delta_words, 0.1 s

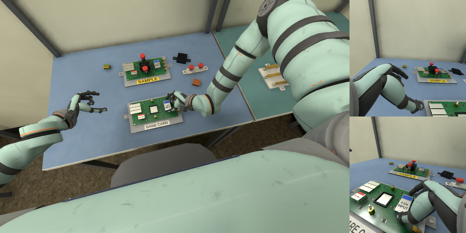R -21 579 297, -64 74 -19, -25 2 97, 26, tips 11 14 104, 12 68 104, 5 38 52. L -267 479 259, 65 65 40, 53 0 -85, 42, tips 13 -2 104, 13 -77 105, 5 -36 62. Base. Head -14 63. Camera 610, 2 92 39, 100 -2 0

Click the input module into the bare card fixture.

R up 4 away 3 tipaway 0 close 12t500501500i499501499m500500500 L right 0 tipaway 0 close 1t500501500i500500500m500500500 B500500500
